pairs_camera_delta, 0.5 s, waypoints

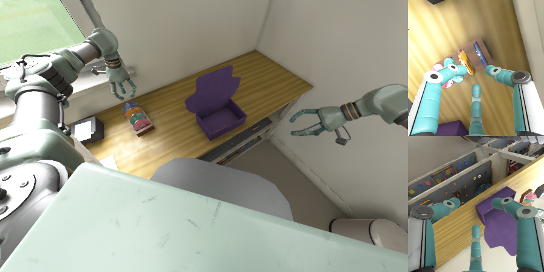R 394 -31 579, -56 31 77, -78 -51 -37, 62, tips 0 -39 147, 34 20 146, -34 19 146. L -410 -217 709, -13 60 79, -61 -68 41, 37, tips 0 27 147, 23 -13 147, -23 -13 147. Base. Head 15 59. Camera 662, 0 -51 -86

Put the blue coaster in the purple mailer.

R: position x=+0 y=+0 z=+0 rotation rx=+0.0 ry=-0.1 rz=+0.0 grip=+1 thumb thumb_x=+0 thumb_y=+0 thumb_z=+0 index index_x=+0 index_y=+0 index_z=+0 middle middle_x=+0 middle_y=+0 middle_z=+0 | L: position x=-14 y=+38 z=+71 rotation rx=+0.4 ry=-0.2 rz=+0.3 grip=+1 thumb thumb_x=+0 thumb_y=+0 thumb_z=+0 index index_x=+0 index_y=+0 index_z=+0 middle middle_x=+0 middle_y=-1 middle_z=+1 | base forward=+0 left=+0 turn_left=+0.0 | head pan=-0.1 tilt=+0.0
